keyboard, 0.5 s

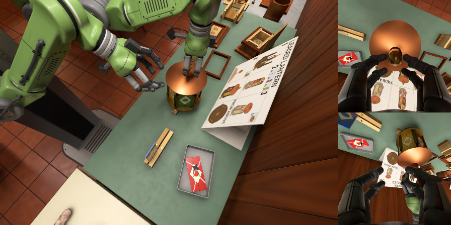R -43 391 300, 64 77 2, -3 0 100, 47, tips 18 -32 147, 18 32 146, -18 31 147, -18 -31 147. L 81 453 391, 0 100 0, 25 0 97, 34, tips 19 25 146, 18 -25 147, -18 -25 146, -18 24 147. Base. Camera 703, -1 91 42, 100 1 0

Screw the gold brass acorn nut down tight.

R> x1 L> a7 w17 q64 x11 thumb -1 -2 0 index 0 3 0 middle 0 6 0 ring 0 -8 0
